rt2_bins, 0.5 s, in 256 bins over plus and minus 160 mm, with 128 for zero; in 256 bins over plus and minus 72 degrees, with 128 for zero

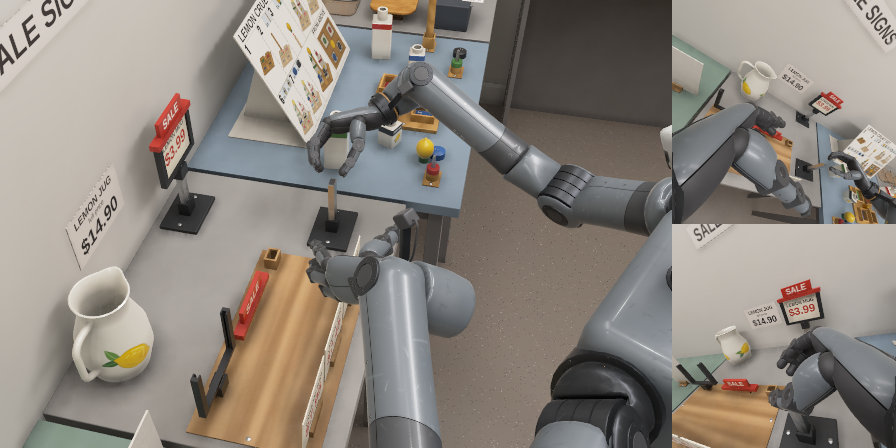R 694 -103 164, -28 80 -54, 92 39 10, 32, tips 17 22 124, 26 71 124, 6 71 125, -15 71 121. L 441 142 320, 50 -79 -36, -70 -61 37, 96, tips 17 13 122, 29 -106 123, 6 -107 125, -18 -107 121. Camera 7 713 1059, 46 -55 -70, -77 -63 -1

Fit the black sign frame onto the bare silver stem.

0 116 204 132 129 130 127 170 128 128 128 128 128 128 128 128 128 128 128 128 128 128 128 128 128 128 0 128 128 128 128 128 128 128 128 128 128 128 128
